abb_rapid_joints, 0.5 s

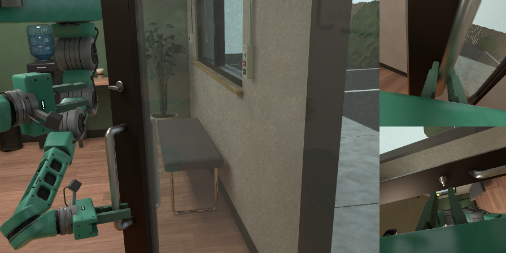R joints 1 5 53 64 136 -120 73, 479 -7 1201, -13 99 0, 0 0 -100, 24. L joints -44 13 51 9 45 141 -125, 486 74 893, 39 92 -6, 92 -39 0, 19. Torso joints 425. Base. Camera 1169 -379 1335, -69 67 -28, 71 71 -3
T_ROB_R: MoveAbsJ [1.2,5.1,53.1,63.6,135.9,-120.3,73.4], vmax, fine, tool0;
T_ROB_R: g_MoveTo 23.8;
T_ROB_L: MoveAbsJ [-44.4,13.2,50.9,9.0,45.2,140.8,-125.3], vmax, fine, tool0;
T_ROB_L: g_MoveTo 19.3;
Set_torso [425.4];
Set_base [0.0,0.0,0.0];

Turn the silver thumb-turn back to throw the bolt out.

T_ROB_R: MoveAbsJ [-4.5,4.0,53.1,65.3,128.9,-113.0,69.7], vmax, fine, tool0;
T_ROB_L: MoveAbsJ [-44.6,11.8,51.9,9.9,45.9,139.2,-124.8], vmax, fine, tool0;
T_ROB_L: g_MoveTo 0.5;
Set_base [0.0,-0.2,0.0];
